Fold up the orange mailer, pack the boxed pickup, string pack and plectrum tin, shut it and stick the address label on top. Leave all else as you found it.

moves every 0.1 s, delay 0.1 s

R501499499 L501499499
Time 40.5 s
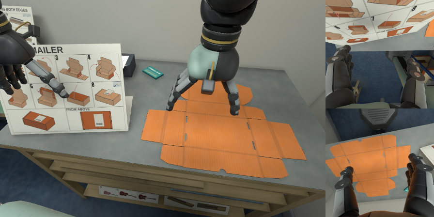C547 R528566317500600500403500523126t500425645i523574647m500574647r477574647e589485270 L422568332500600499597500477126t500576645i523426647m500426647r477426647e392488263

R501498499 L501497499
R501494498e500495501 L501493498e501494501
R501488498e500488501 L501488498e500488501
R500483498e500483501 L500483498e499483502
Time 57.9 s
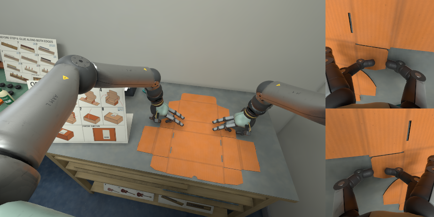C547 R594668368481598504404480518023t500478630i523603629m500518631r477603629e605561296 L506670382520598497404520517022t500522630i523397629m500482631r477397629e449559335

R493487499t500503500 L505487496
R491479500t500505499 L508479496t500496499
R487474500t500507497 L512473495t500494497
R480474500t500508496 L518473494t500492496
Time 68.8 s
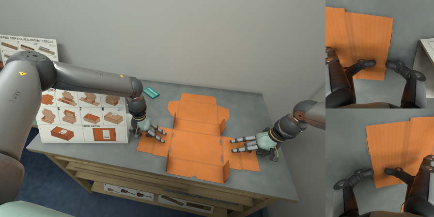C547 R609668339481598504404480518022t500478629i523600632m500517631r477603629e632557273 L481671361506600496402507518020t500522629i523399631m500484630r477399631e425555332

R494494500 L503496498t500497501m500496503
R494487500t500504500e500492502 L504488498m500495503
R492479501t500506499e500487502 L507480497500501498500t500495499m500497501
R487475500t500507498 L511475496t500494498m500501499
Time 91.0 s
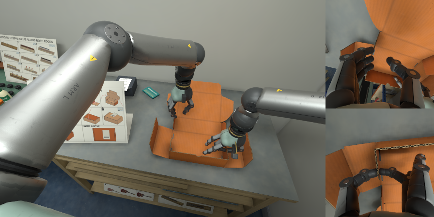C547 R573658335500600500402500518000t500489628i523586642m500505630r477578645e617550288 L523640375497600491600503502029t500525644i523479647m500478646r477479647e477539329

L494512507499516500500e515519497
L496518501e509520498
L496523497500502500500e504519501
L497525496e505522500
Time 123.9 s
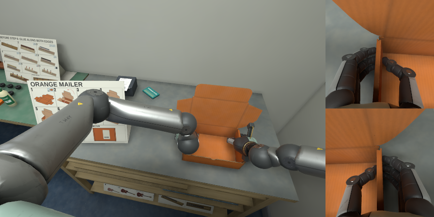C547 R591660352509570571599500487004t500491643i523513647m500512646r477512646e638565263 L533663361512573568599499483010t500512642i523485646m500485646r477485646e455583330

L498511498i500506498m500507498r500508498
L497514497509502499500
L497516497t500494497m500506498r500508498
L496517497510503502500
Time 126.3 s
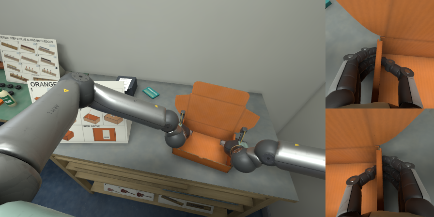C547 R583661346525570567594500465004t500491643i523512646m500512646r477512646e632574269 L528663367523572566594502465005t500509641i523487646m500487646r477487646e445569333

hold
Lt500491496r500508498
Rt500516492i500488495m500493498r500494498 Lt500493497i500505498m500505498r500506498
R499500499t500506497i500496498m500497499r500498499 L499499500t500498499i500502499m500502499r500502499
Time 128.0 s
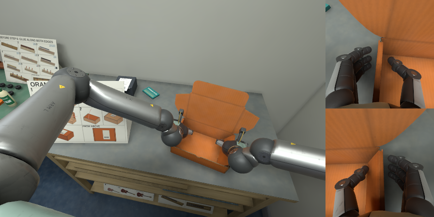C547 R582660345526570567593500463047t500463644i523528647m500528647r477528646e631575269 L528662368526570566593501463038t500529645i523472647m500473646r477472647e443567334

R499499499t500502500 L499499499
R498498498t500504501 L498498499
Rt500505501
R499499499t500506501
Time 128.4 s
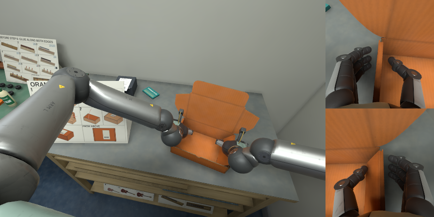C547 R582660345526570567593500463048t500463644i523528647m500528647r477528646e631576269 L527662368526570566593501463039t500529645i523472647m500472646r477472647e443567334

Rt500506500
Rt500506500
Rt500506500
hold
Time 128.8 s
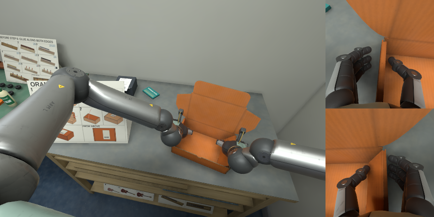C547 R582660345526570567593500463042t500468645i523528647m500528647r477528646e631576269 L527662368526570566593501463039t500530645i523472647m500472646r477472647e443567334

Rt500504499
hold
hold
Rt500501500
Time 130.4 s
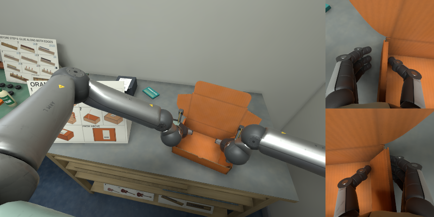C547 R581661345529577556590499456037t500470645i523525647m500525647r477525646e626583271 L527662368526570566593501463039t500530645i523472647m500472646r477472647e443567334

Rt500501500i500499500m500499500r500501500
Rt500511497i500493499m500495498r500496499
Rt500521493i500488497m500489497r500491497
Rt500526490i500485496m500485496r500486496 Lt500499500
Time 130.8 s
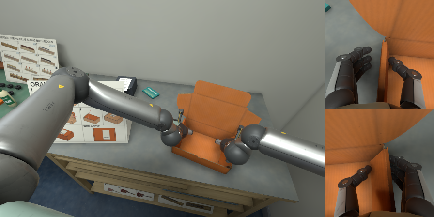C547 R581661345529577556590499456032t500474644i523523646m500523646r477523646e626583272 L527662368526570566593501463040t500530645i523472647m500472646r477472647e443567334

Rt500519492i500488496m500488496r500488496
R499500499t500514495i500487496m500487496r500487496
R499502499i500490498m500490498r500490498
R499504499t500510497
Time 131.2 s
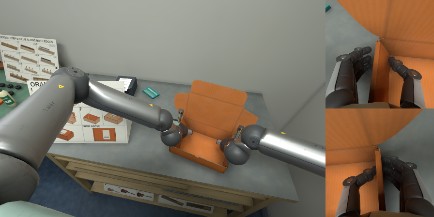C547 R581662345529577556590499456005t500489639i523511643m500511643r477512643e626583271 L527662368526570566593501463040t500530645i523472647m500472646r477472647e443567334

R499504499t500512496i500492498m500491498r500492498
R499505499i500492498r500491498
R500505499t500513495i500491497m500490497
Ri500490497r500490497
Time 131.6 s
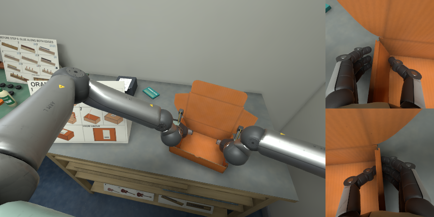C547 R581662346529577557590499456004t500489640i523510644m500510644r477511644e626583272 L527662368526570567593501463040t500530645i523472647m500472646r477472647e443567334

Rm500490497
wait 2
R498501498503500498500t500511496i500492497m500491497r500491497
R497496497507500496500t500509497i500493497m500492497r500492497
R496492497509500495500t500508498i500493498m500493498r500493498
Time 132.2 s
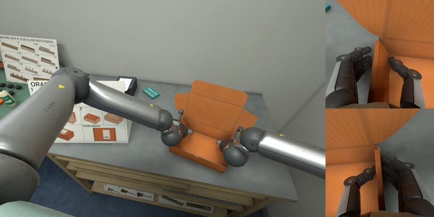C547 R581662345530575559590498456004t500488641i523510645m500510645r477510644e626583272 L527662368526570566593501463040t500530645i523472647m500472646r477472647e443567334

R496491497510500495500i500494498m500494498r500494498 Lt500499499
R496497497510500495500
R498503497510500495500i500493497m500493497r500493498
R499507497
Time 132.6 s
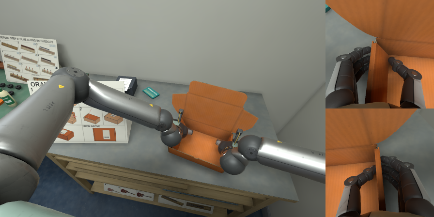C547 R580659345534566567590498456004t500488642i523510645m500510645r477510645e627583272 L527662368526570567593501463039t500529644i523472647m500472646r477472647e443567334

R500511498505501497500t500511496i500494498m500494498r500495499
R499513498m500494498 Lt500499501
R502498501501499499500r500496499 L502501500 B500500500
Rt500515494
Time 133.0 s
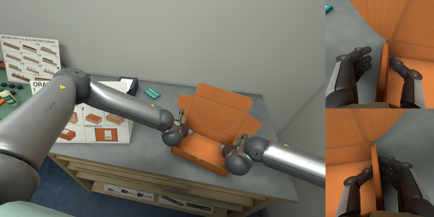C547 R586664341533575558586502448005t500483644i523505644m500506644r477505640e631587268 L529662369526570566593501463041t500531645i523472647m500472646r477472647e447568336

hold
hold
Ri500497499r500495500
Rt500510496i500497499m500497499r500497500 Lt500498499
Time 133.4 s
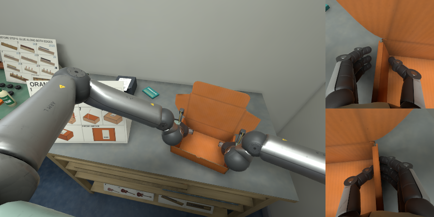C547 R583662342532574559589497455005t500485644i523507645m500507645r477507644e626586268 L528662368526571566593501463040t500530645i523472647m500472646r477472647e443567333

R497498498504500498500t500502499i500498499m500499499r500499499
R499499498501501500500t500499500i500499500m500499500r500500499
R501499499499501501500t500499500i500500499m500500499r500501499
R502499499498501501500t500499500i500501500m500501500
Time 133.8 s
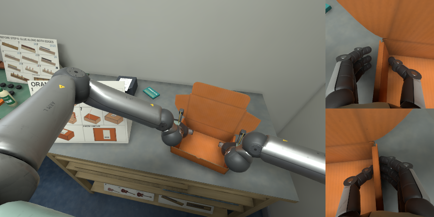C547 R583662342532574559589498454007t500483645i523507645m500508645r477508644e628585269 L528662368526570566593501463039t500529645i523472647m500472646r477472647e443567334

Ri500502500m500502500r500502500 Lt500499500
Rt500498499i500504500m500504500r500504500
Rt500494499i500511501m500511501r500509501
Rt500489499i500515501m500515501r500514502
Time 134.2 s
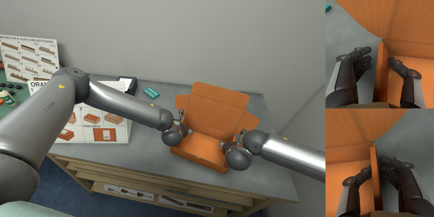C547 R584662342532575558589498454013t500479645i523510645m500510645r477511643e627585268 L528662368526570566593501463039t500529645i523472647m500472646r477472647e443567334

Rt500488500i500514502m500514502r500513503
Rt500490499i500509501r500509502
Rt500498500r500505501
Rt500503500i500502500
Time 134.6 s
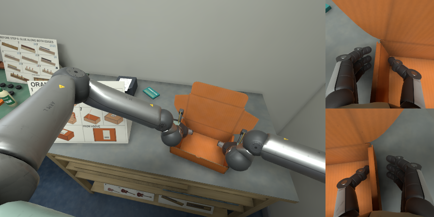C547 R584662342532575558589498454039t500468644i523524646m500525647r477524646e628585268 L528662368526570566593501463039t500529645i523472647m500472646r477472647e443567334

L499500499499500500500t500500499
Ri500501500 L498503500495500502500
L497505501492501504500
L498504500494501503500
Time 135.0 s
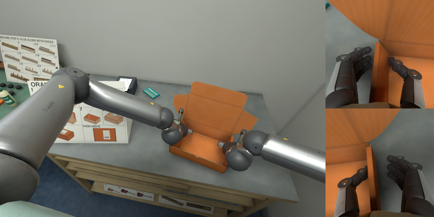C547 R584662342532575558589498454036t500471644i523526647m500525647r477525646e628585268 L527663368525574563593501462039t500529644i523472647m500472646r477472647e443567334

Lt500500501
hold
Rt500501501 Lt500501501i500503500m500502500r500503500
Lt500501500i500506500m500505500r500505500
Rt500502501 L499499499r500505500
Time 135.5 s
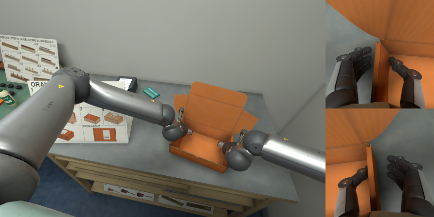C547 R584662342532575558589498454036t500472645i523526647m500525647r477525646e628585268 L527664368524576560592501462039t500530645i523473647m500473646r477473647e443567334

Li500506500m500505500r500505500
Li500506500m500505500r500505500
Li500506500m500505500r500505500
Rt500501499 Li500506500m500505500r500505500
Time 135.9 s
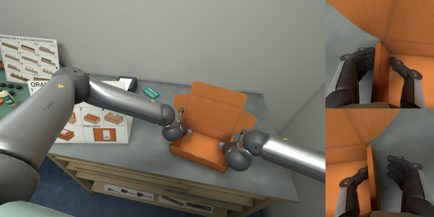C547 R584662342532575558589498454035t500472646i523526647m500525647r477525646e628585268 L527664368524576560592501462034t500531645i523481647m500479646r477480647e443567334

Li500506500m500505500r500505500
Li500506500m500505500r500505500
Li500501500m500505500r500505500
Lm500505500r500506500
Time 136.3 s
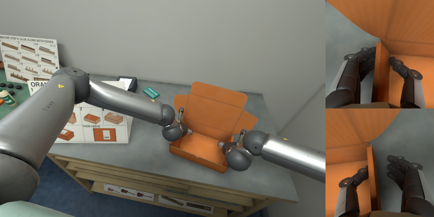C547 R584662342532575558589498454035t500473645i523526647m500525647r477525646e628585268 L527664368524576560592501462029t500532645i523486647m500485647r477485647e443567334

Lm500505500r500506500
Li500502499m500501500r500501499
Rt500499500 Lt500488497i500508497m500504498r500505497
Lt500477493i500512495m500508496r500509495
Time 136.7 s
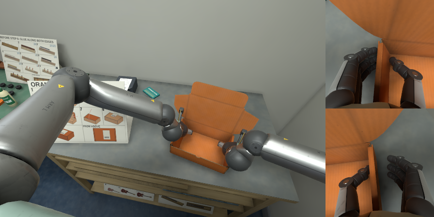C547 R584662342532575558589498454034t500473645i523526647m500525647r477525646e628585268 L527664368524576560592501462026t500532645i523486647m500488647r477488647e443567334

Lt500473490i500514494m500512494r500512494
L500500499t500480493r500511496
L500502499t500486495i500511497m500510497r500512496
L499504499
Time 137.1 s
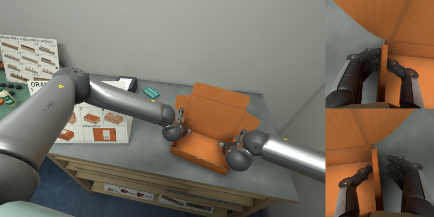C547 R584662342532575558589498454035t500472645i523526647m500525647r477525646e628585268 L527664368524576560592501462004t500517641i523495643m500494643r477494644e444567334

L499505499t500486495i500511497m500510497r500512496
L499506499t500484494i500511496m500510496r500512496
L499507499m500510496
hold
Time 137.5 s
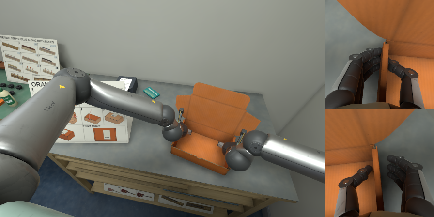C547 R584662342532575558589498454035t500472645i523526647m500525647r477525646e628585269 L527664369524576560592501462004t500518642i523497645m500496644r477496645e444567334

hold
R500499500 L500503497504498500500i500509496m500508497r500509496
L500499495508497501500t500486495i500508497m500507498r500508497
L501495495510497501500t500487495i500507497m500506497r500507497
L501493494512496499500t500488496i500506497m500505498r500506498
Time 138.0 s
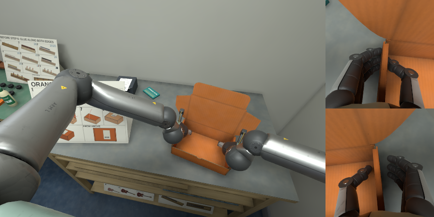C547 R584662342532575558589498454035t500472645i523526647m500525647r477525646e628585269 L527664368522574564593504464004t500518643i523497645m500497645r477497645e445568334

L501498495513497498500r500505498
L500504497512498497500t500489496m500504498
L499506498509498497500t500488496i500507497m500506498r500506498
hold
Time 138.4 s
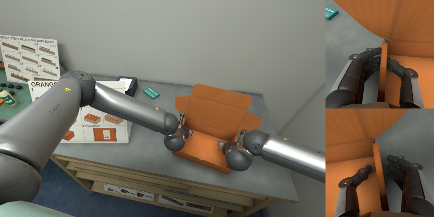C547 R584662342532575558589498454035t500472645i523526647m500525647r477525646e628585269 L527661367521566572594506467005t500519643i523496645m500497645r477497645e447569334

hold
Lm500505498
Rt500501500i500499500 L500507498507499499500t500488496
R497498500500499501500t500503500m500498500r500499500 L501507499504499500500
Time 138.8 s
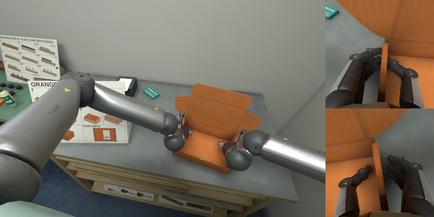C547 R584662342532575558589498454035t500472645i523526647m500525647r477525646e628585269 L527661367521567572594506467004t500520643i523497645m500497645r477498645e446570334

R495497501500498501500t500501500m500499500 L501507499500499502500
R495497501499497501500 L502506499498499504500
R496497501499497502500m500501500 L502503499497499504500
R498497500 L500501499499499502500
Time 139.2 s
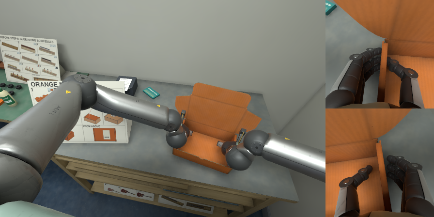C547 R582661342529576558590499456033t500474645i523525646m500524647r477525646e628584268 L527663367517573567594508467005t500520644i523497646m500497645r477498645e448572333

hold
hold
hold
R501500501502498499500t500501500i500499500m500498500r500499500 Lt500485494i500509496m500507497r500507497
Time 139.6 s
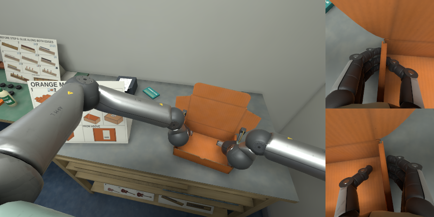C547 R582661343527576558591500458034t500474645i523525646m500525647r477525646e629583268 L527664367515574565594509468005t500519644i523496646m500497645r477498645e448573333

R505500503503496499500t500505500i500495500m500495500r500496500 L500499499t500480491i500512494m500510495r500510495
R506499503503495499500m500495500 Lt500479490
R505499503503495499500i500495500m500495500r500496500 Lt500478490i500513494m500511495r500511495
R503499502t500503500i500499500m500498500r500499500
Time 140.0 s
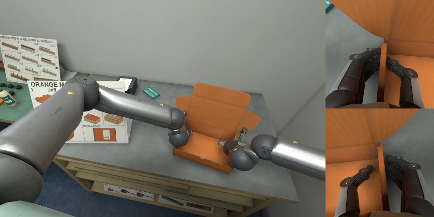C547 R583661344526574562592500462027t500477645i523522646m500522647r477522646e632580265 L527664367515574566594509468004t500519643i523497646m500497645r477498645e449573332

Rt500509497i500496499m500495499r500496499 Li500514494
Rt500501500i500499500m500499500r500499500
Rt500504499i500497499m500497499r500498500
Rt500498502i500500501m500500501r500501501
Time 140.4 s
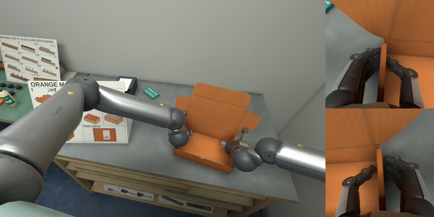C547 R584661345524573564593500464018t500482644i523518646m500517646r477519646e633578264 L527664367515574566594509468003t500519643i523497646m500498645r477499645e449573332

Rt500502501i500497500m500496500r500497500
R499499499t500503501i500496501r500496501
Rt500504500i500495500m500495500r500495500
Rt500505500i500495500m500495500r500495500
Rt500505500i500495500m500501500r500494500
